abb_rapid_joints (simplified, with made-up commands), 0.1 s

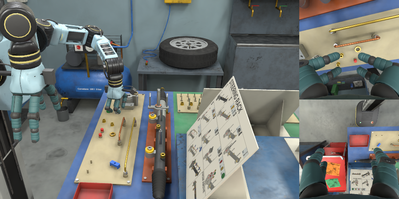R joints 29 121 -4 123 -52 97 116, 308 -362 411, 0 0 -100, 0 100 0, 112, tips 19 -66 131, 19 66 131, -19 66 131, -19 -66 131. L joints 65 57 -85 121 -111 84 -37, 382 190 107, 0 1 -100, -20 -98 -1, 34, tips 18 25 110, 19 -26 111, -19 -24 110, -19 25 110. Torso joints 864. Base. Camera 594 -893 757, -5 88 -47, 100 6 0
T_ROB_R: MoveAbsJ [29.4,120.6,-4.4,123.1,-52.2,96.9,116.2], v10, fine, tool0;
T_ROB_R: g_MoveTo 111.7;
T_ROB_R: Set_thumb [18.6,-65.8,131.2];
T_ROB_R: Set_index [18.6,65.7,131.2];
T_ROB_R: Set_middle [-18.6,65.7,131.2];
T_ROB_R: Set_ring [-18.6,-65.7,131.2];
T_ROB_L: MoveAbsJ [65.0,56.6,-85.1,121.2,-110.7,84.0,-36.6], v10, fine, tool0;
T_ROB_L: g_MoveTo 34.1;
T_ROB_L: Set_thumb [18.5,24.8,109.6];
T_ROB_L: Set_index [18.6,-25.6,110.6];
T_ROB_L: Set_middle [-18.6,-24.3,110.1];
T_ROB_L: Set_ring [-18.6,25.0,110.2];
Set_torso [864.3];
Set_base [0.0,0.0,0.0];

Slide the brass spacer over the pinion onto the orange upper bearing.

T_ROB_L: MoveAbsJ [57.3,52.2,-89.5,121.1,-120.5,79.5,-20.1], v400, fine, tool0;
T_ROB_L: g_MoveTo 34.3;
T_ROB_L: Set_thumb [18.5,25.5,110.6];
T_ROB_L: Set_index [18.6,-25.9,110.1];
T_ROB_L: Set_middle [-18.6,-26.3,110.2];
T_ROB_L: Set_ring [-18.6,26.0,110.5];
